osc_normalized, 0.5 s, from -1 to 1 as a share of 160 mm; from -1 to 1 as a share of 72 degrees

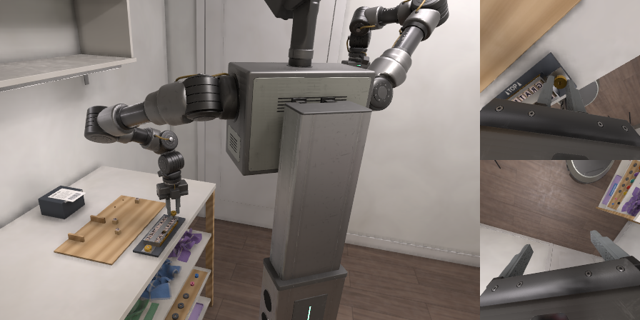R 419 -447 491, 0 0 -100, 0 100 0, 110. L 354 321 44, 0 0 -100, 16 -99 0, 24. Base. Camera -763 423 742, 87 -29 -39, -29 -95 4

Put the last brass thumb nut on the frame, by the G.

[0.000, 0.000, 0.000, 0.000, 0.000, 0.000, -1.00, -0.005, -0.005, -0.043, 0.000, 0.000, 0.000, 0.72, 0.000, 0.000, 0.000]
